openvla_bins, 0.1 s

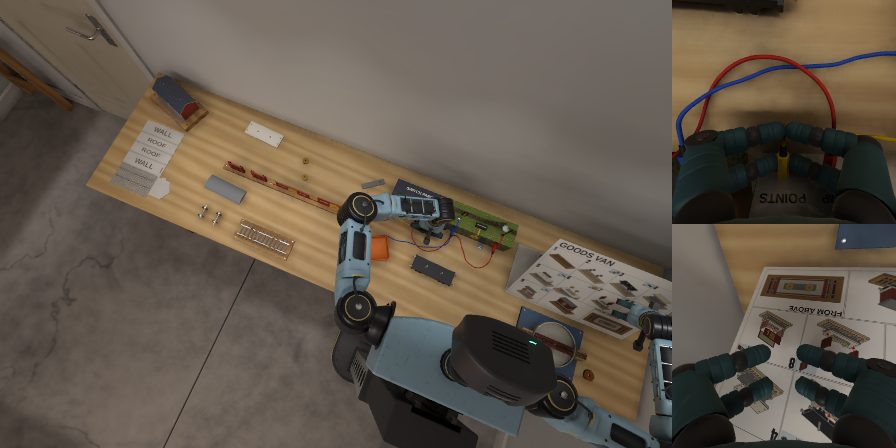R 921 274 1087, 44 5 90, -85 -31 43, 21, tips 19 -19 109, 19 19 109, -19 19 109, -19 -18 109. L 333 18 1318, -1 27 96, -92 -37 9, 0, tips 19 8 107, 19 -7 107, -19 -13 109, -19 11 109. Base. Camera 1294, 1 -25 -97

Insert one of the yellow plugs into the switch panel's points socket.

128 128 128 128 128 128 49 128 128 128 128 128 128 128 128 128 128 128 128 127 128 128 128 128 128 42 128 129 128 128 127 128 128 128 128 128 129 128 128 128 128
